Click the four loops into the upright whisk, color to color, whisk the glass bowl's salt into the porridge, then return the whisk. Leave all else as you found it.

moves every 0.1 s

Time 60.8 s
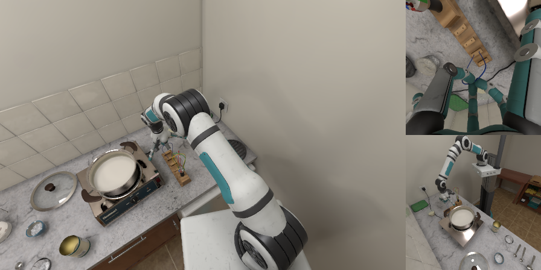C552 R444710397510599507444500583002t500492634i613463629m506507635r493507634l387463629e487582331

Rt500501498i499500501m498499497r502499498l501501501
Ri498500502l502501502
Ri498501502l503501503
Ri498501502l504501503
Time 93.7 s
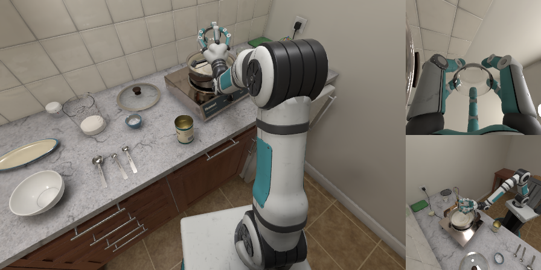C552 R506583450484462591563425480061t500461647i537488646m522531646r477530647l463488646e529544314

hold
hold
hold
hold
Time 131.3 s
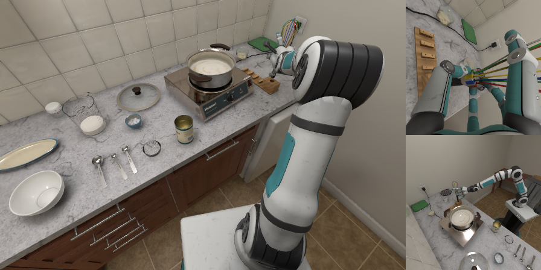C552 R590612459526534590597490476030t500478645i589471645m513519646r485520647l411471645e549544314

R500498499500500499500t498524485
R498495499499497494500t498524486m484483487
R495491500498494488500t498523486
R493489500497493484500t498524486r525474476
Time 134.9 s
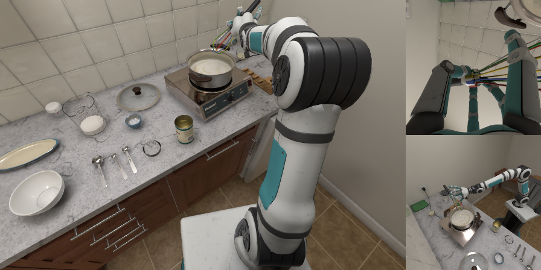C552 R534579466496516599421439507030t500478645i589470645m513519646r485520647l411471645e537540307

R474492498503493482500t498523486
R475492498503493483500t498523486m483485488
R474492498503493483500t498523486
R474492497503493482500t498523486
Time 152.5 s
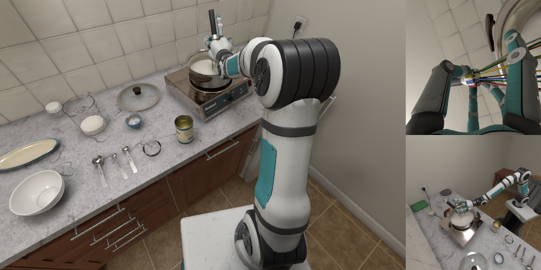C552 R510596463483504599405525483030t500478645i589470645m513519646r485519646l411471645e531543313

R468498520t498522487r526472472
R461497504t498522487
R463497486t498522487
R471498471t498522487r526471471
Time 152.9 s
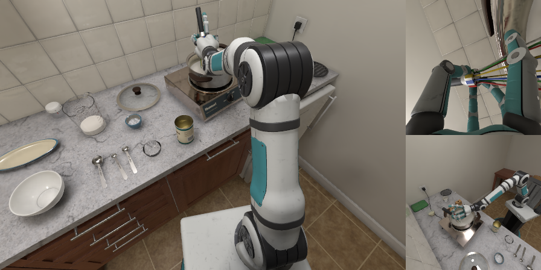C552 R496596468483504599405525483030t500478645i589470645m513519646r485519646l411471645e526546316

R487498462t498522487
R504498459t498522487
R521499466t498522487r526472472
R535499478t498522487
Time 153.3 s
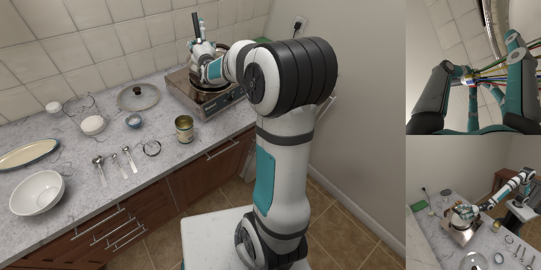C552 R494596451484504599405525483030t500478645i589470645m513519646r485519646l411471645e528539305

R541499494t498522487
R540499511t498522487
R530500526t498522487r526471471
R516500537t498522487m482490490
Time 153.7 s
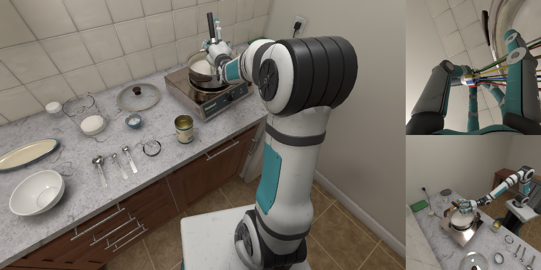C552 R510596455483504598405525483030t500478645i589470645m513519646r485519646l411471645e532540307

R498499538t498522487
R481498532t498522487r526472472
R468497519t498522487
R460498504t498522487
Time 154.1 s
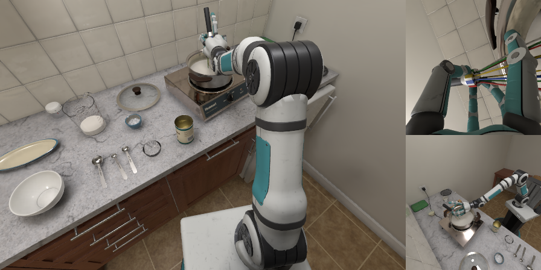C552 R505596468483504599405525483030t500478645i589470645m513519646r485519646l411471645e529546317

R462498486t498522487r526471471
R471498471t498522487
R487497462t498522487r526472472
R504498460t498522487
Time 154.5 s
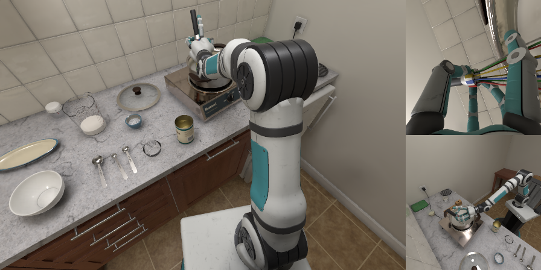C552 R491596458484504599405525483030t500478645i589470645m513519646r485519646l411471645e526543311

R521499466t498522487
R534499477t498522487
R541499494t498522487
R540499512t498522487
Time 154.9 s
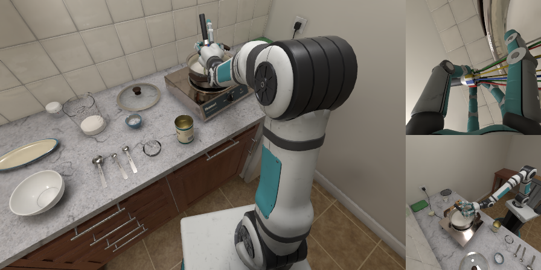C552 R503595449483504599405525483030t500478645i589470645m513519646r485519646l411471645e530538303

R530500526t498522487
R516499536t498522487
R498499537t498522487r526471471
R481498533t498522487
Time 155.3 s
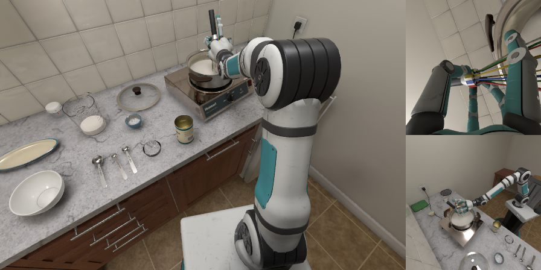C552 R510596461483504598405525483030t500478645i589470645m513519646r485519646l411471645e531543313

R468498520t498522487
R461498504t498522487r526472472
R462498486t498522487
R470498471t498522487
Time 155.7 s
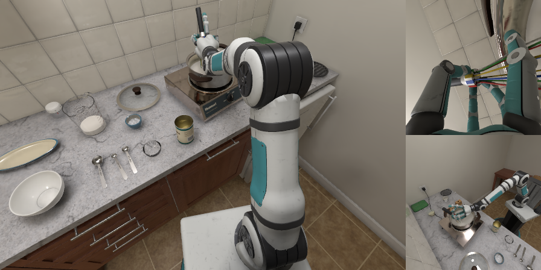C552 R495596466483504599405525483030t500478645i589470645m513519646r485519646l411471645e526546316

R488494467t498522487
R510487475501499501500t498522487
R525482486500499502500t498522487
R529479493499500504500t498522487
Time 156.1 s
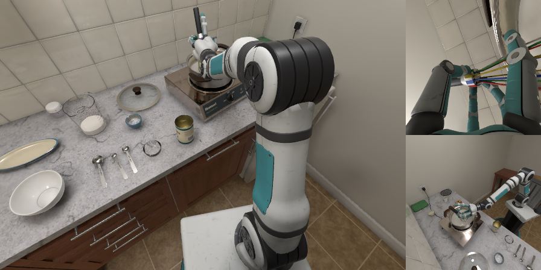C552 R496592456483504598404524482030t500478645i589470645m513519646r485519646l411471645e528540307

R525476499498501507500t498522487
R520474508496501511500t498522487
R518472514495501514500t498522487r526471471
R518472516495501515500t498522487
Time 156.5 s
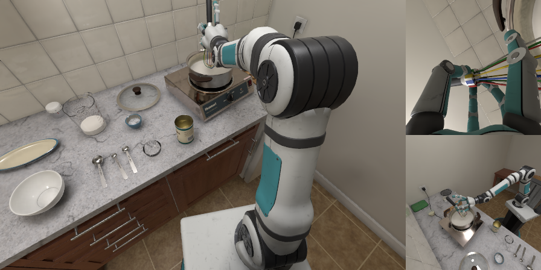C552 R505581459483507598402508483030t500478645i589470645m513519646r485519646l411471645e531539304

R517474515495501513500t498522487
R514478512496501511500t498522487m483490490r526472472
R509485508497501508500t498522487
R504493503t498522487r526471471
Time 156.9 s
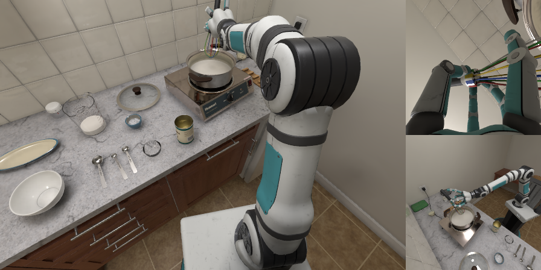C552 R510573464483510598402491484030t500478645i589470645m513519646r485519646l411471645e533539306

Rt498522487
R501499498t498522487
Rt498522487
R507500499500501504500t498522487r526472472
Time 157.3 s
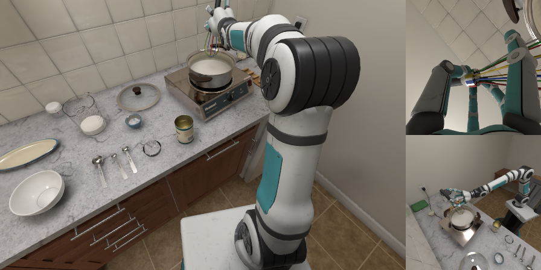C552 R510572465483510598402490484030t500478645i589470645m513519646r485519646l411471645e533539306

R516502501498504510500t498522487
R523504501497506514500t498522487r526471471
R526504501496506516500t498522487
R528505501496506517500t498522487
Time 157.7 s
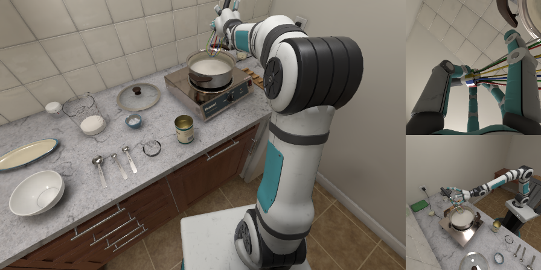C552 R519574466488512599405471492030t500478645i589470645m513519646r485519646l411471645e534539306

R528504501497507518500t498522487
R528505500497507518500t498522487
R527505500497507517500t498522487
R528504499498507517500t498522487
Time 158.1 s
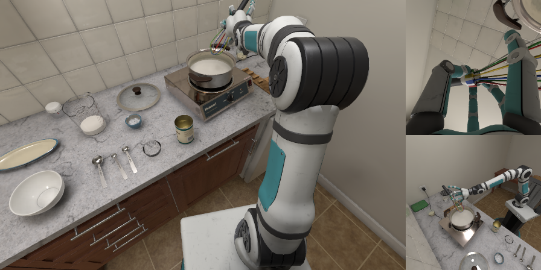C552 R531577466495515599416446503030t500478645i589470645m513519646r485519646l411471645e536539307

R527504499498507518500t498522487
R527505498498507518500t498522487
R527505498499507517500t498522487
R528505498499508517500t498522487
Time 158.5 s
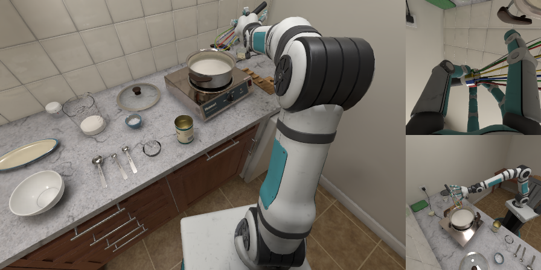C552 R542580466501517599434426513030t500478645i589470645m513519646r485519646l411471645e538540307

R527504498499508517500t498522487
R526504497499507517500t498522487
R526504496499507517500t498522487
R525505496500508517500t498522486
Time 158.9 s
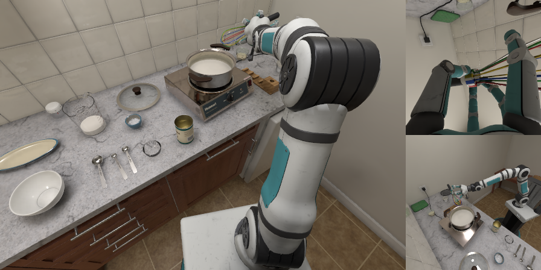C552 R554582465507520598457412521030t500478645i589470645m513519646r485519646l411471645e541540307

R524505496500508517500t498522486
R522506496500507518500t498522486
R521506496501507518500t498523487
R519506496501507517500t498523487
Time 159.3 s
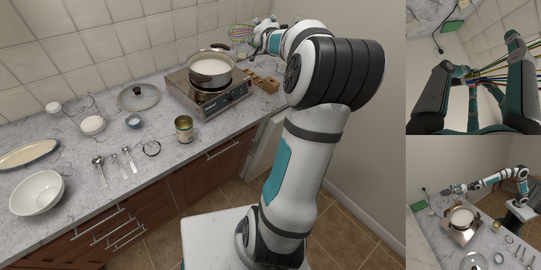C552 R563586464512522597485404523030t500478645i589470645m513519646r485519646l411471645e542540308

R518506496501507517500t498523487
R518506496501507517500t498523486r527471470
R516507496501507517500t498523487
R514507496501507517500t498523486
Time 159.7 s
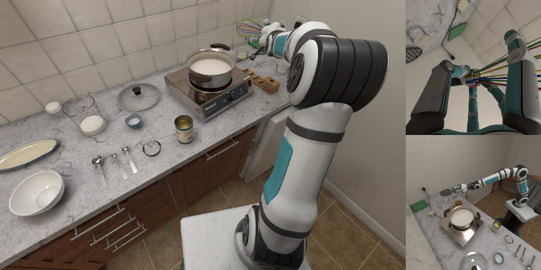C552 R570588463516524596510403523030t500477645i589470645m513519645r485519646l411471645e544541308

R514507496501507518500t498523486
R514507496502507518500t498523486m484490491
R513507497502507517500t498523486
R511507497502507517500t498523486
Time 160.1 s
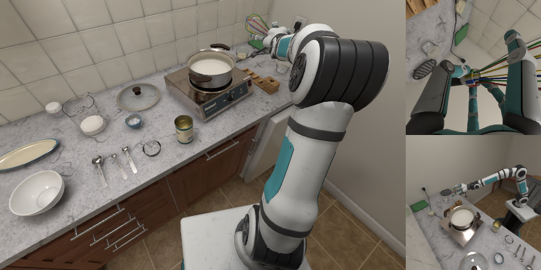C552 R576593462519527594541410517030t500477645i589470645m513519645r485519646l411471645e545541309

R510507496502507517500t498523486
R510508496502507517500t498523486
R509508497503507517500t498523487
R509508497503507518500t498523487
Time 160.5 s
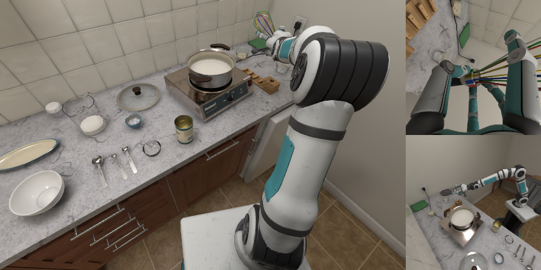C552 R581597461522529593564424509030t500477645i589470645m513519645r485519646l411471645e546542310

R508508497502507518500t498523486
R508508497502507517500t498523486
R507508497503507517500t498523486
R507508496503507517500t498523486
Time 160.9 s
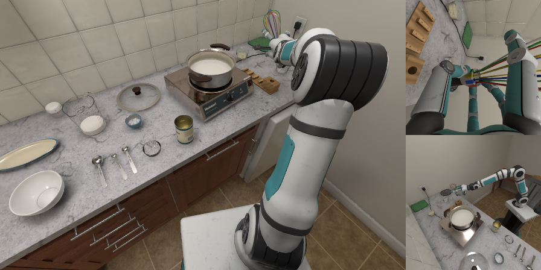C552 R584601460523532592583444499030t500477645i589470645m513519645r485519646l411471645e547542311

R508507496503507517500t498523486
R508508497503507517500t498523486r527472471
R508508497503508517500t498523486
R508509497503508516500t498523486
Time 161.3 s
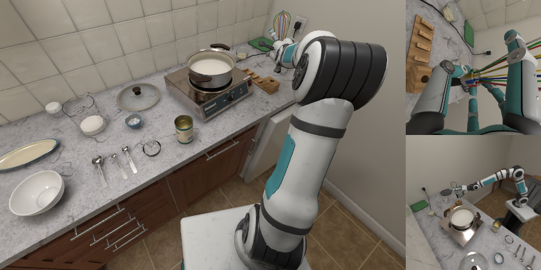C552 R587605460524534591593464489030t500477645i589470645m513519645r485519646l411471645e548543312

R507511497503508516500t498523486
R506515497503506514500t498523486
R504519497502504509500t498523486
R502516498501502504500t498523486
